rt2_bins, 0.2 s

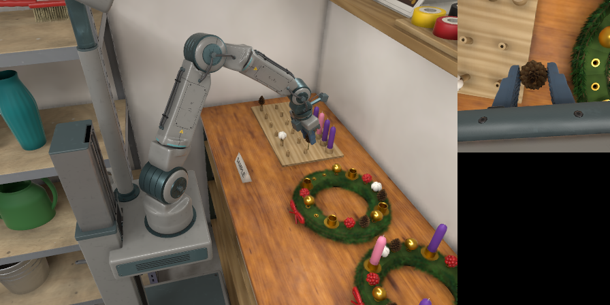R 597 176 137, 33 8 -94, 24 -97 0, 32. Base. Camera 85 -814 909, 16 78 -61, 97 -22 -2

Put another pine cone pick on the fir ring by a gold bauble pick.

0 136 91 122 129 128 111 191 128 128 128
